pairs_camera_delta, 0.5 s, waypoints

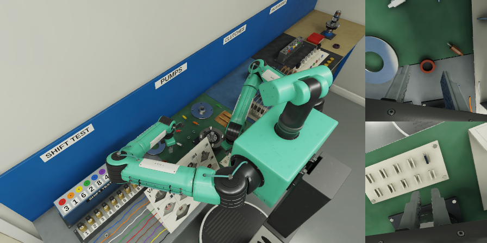R 265 177 1374, 2 63 77, -81 46 -35, 16. L -78 146 1351, 2 64 77, 40 70 -59, 45. Base. Camera 1273, -2 -64 -77

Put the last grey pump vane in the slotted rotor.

R: position x=+18 y=+67 z=+25 rotation rx=-0.2 ry=-6.0 rz=-7.5 | L: position x=+0 y=+0 z=+0 | base forward=+0 left=+0 turn_left=+0.0
